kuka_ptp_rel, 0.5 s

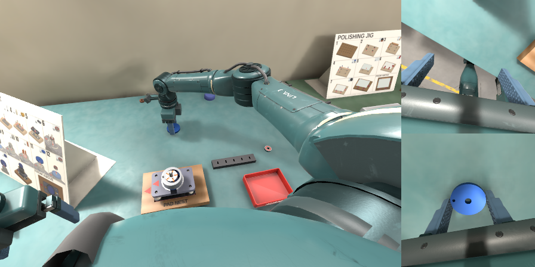R joints 78 21 -98 51 89 -74 -27, 591 -187 15, -1 -1 -100, 86 -51 -1, 57. L joints 101 58 -106 135 -90 82 -104, 318 200 154, -1 0 -100, 0 -100 0, 110. Torso joints 461. Base. Head -30 48. Camera 97 -39 527, 58 -33 -74, -50 -87 0

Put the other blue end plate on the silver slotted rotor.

R: PTP_REL {A1 2.94, A2 3.63, A3 0.76, A4 8.82, A5 -0.46, A6 -2.91, A7 8.08}
R: GRIP(46.6)
L: PTP_REL {A1 0.01, A2 0.01, A3 0.00, A4 0.05, A5 -0.01, A6 0.00, A7 0.04}
